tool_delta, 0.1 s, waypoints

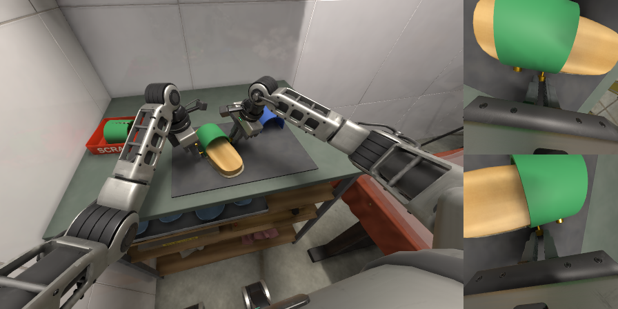R 8 398 450, -35 92 18, -49 -34 80, 13. L -116 399 374, 20 98 6, 52 -5 -85, 11. Camera 429, 0 73 68, 100 0 0

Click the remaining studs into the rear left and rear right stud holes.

R511499502500500499487 L508501501502501497489
